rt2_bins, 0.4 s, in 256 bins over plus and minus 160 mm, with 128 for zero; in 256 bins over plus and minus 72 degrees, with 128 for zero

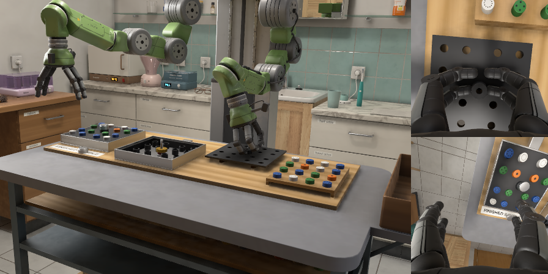R 581 -365 171, 0 0 -100, -26 97 0, 126, tips 18 -74 147, 18 74 147, -18 74 147, -18 -74 147. L 431 268 33, -2 38 -93, 100 6 0, 9, tips 18 14 126, 18 -11 124, -18 -20 129, -18 20 129. Base. Camera 1613 719 390, -86 -45 -24, -47 88 3

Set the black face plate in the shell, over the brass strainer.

0 128 128 128 128 128 128 0 128 128 128 128 128 128 128 128 128 128 128 128 128 128 134 128 128 128 249 128 128 129 128 127 130 128 128 128 128 128 128 128 128 128
